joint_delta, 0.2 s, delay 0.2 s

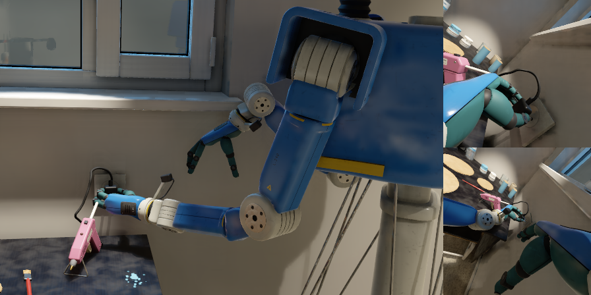R joints -6 14 -31 143 -5 -97 21, 373 -97 206, 0 0 -100, 99 17 0, 96, tips 15 -12 123, 21 106 124, 4 106 125. L joints 11 -4 -26 66 63 21 31, 634 -34 125, 67 -74 -4, -74 -68 3, 31, tips 15 -23 124, 20 -70 125, 4 -70 125. Torso joints 700. Camera -49 1266 630, 27 -93 -24, -95 -30 6

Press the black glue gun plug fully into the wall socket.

R501500500500500500500500 L521506480481534519490485t502475493i500515496m500508498
